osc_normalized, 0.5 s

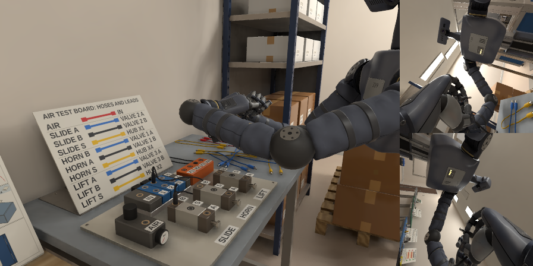R 438 -58 1070, -5 100 -5, -77 -1 64, 0, tips 17 36 106, 19 56 107, 7 45 62, -10 43 56, -22 42 51. L 467 -11 1054, -37 -77 -52, 76 7 -65, 13, tips 18 -27 106, 17 -67 107, 7 -43 74, -10 -41 66, -21 -39 59. Base. Camera 449 938 1251, 18 -95 -25, -98 -19 0

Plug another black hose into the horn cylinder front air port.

[0.017, 0.074, -0.102, -0.001, 0.000, 0.107, 0.99, 0.000, 0.000, 0.000, 0.000, 0.000, 0.000, 0.000, 0.000, 0.000, 0.000, 0.000, 0.000, 0.000, 0.000, 0.000, 0.000, 0.000, 0.000, 0.000, 0.000, 0.000, 0.73, 0.000, 0.000, 0.000, 0.000, 0.000, 0.000, 0.000, 0.000, 0.000, 0.000, 0.000, 0.000, 0.000, 0.000, 0.000, 0.000, 0.000, 0.000]
